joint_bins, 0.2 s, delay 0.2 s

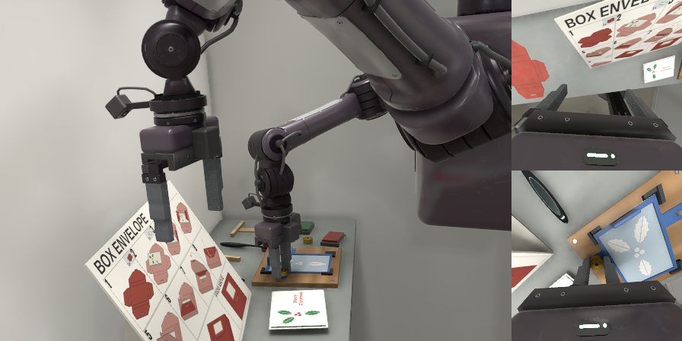R joints 77 40 -97 95 -76 -11 159, 464 -172 30, 0 0 -100, -24 -97 0, 25. L joints 154 55 -134 124 -84 34 147, 383 268 311, -1 0 -100, 0 -100 0, 110. Torso joints 791. Base. Camera 24 788 511, 44 -87 -23, -90 -43 -8

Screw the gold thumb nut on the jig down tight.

128 129 128 129 129 127 128 92 128 128 128 128 128 128 128 255 128 128 128 128
